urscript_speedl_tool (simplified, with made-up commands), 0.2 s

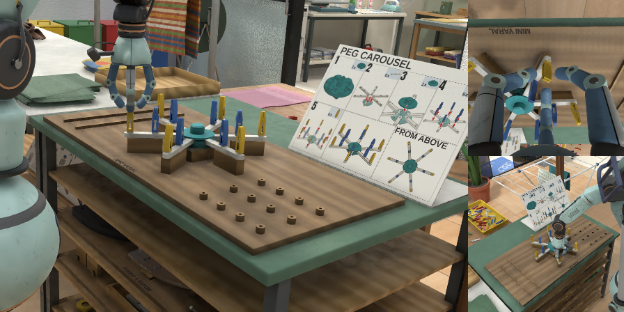R -206 333 1283, 1 100 1, -15 -1 99, 31, tips 0 -24 146, 21 12 147, -21 12 147. Base. Camera 1302, 3 32 95, 100 -8 0

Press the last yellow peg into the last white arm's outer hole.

speedl(in_tool([-0.026, 0.056, -0.144, -0.01, 0.03, 0.57]), a=5)
rq_move(198)
set_thumb([0.000, 0.000, 0.000])
set_index([0.000, 0.000, 0.000])
set_middle([0.000, 0.000, 0.000])
set_base([0.000, 0.000, 0.00])
